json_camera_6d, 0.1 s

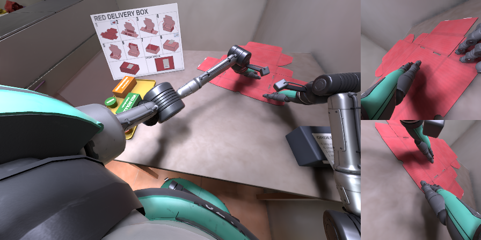R 387 -26 497, 3 69 72, 25 -70 66, 29, tips 56 104 74, 26 141 101, 4 155 99, -17 145 98, -40 122 87. L 316 -175 624, 7 56 83, -77 56 -31, 31, tips 56 -104 74, 27 -143 97, 4 -156 98, -17 -145 97, -40 -123 85. Base. Head 29 49. Camera 1255, -7 -55 -83
{"right": {"position": [0.387, -0.026, 0.497], "rotation": [-0.967, -0.165, 0.192, 0.252, -0.705, 0.663], "gripper": 0.029, "thumb": [0.056, 0.104, 0.074], "index": [0.026, 0.141, 0.101], "middle": [0.004, 0.155, 0.099], "ring": [-0.017, 0.145, 0.098], "little": [-0.040, 0.122, 0.087]}, "left": {"position": [0.316, -0.175, 0.624], "rotation": [0.637, 0.613, -0.468, -0.768, 0.558, -0.315], "gripper": 0.031, "thumb": [0.056, -0.104, 0.074], "index": [0.027, -0.143, 0.097], "middle": [0.004, -0.156, 0.098], "ring": [-0.017, -0.145, 0.097], "little": [-0.040, -0.123, 0.085]}, "base": [0.000, 0.000, 0.000], "head": [0.500, 0.851]}

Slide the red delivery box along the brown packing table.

{"right": {"position": [0.387, -0.023, 0.502], "rotation": [-0.968, -0.164, 0.190, 0.251, -0.690, 0.679], "gripper": 0.028, "thumb": [0.056, 0.103, 0.074], "index": [0.027, 0.143, 0.097], "middle": [0.005, 0.153, 0.101], "ring": [-0.017, 0.145, 0.098], "little": [-0.040, 0.124, 0.084]}, "left": {"position": [0.316, -0.171, 0.631], "rotation": [0.637, 0.612, -0.469, -0.770, 0.543, -0.336], "gripper": 0.029, "thumb": [0.056, -0.104, 0.073], "index": [0.026, -0.143, 0.097], "middle": [0.004, -0.152, 0.104], "ring": [-0.017, -0.145, 0.097], "little": [-0.040, -0.123, 0.085]}, "base": [0.000, 0.000, 0.000], "head": [0.498, 0.850]}
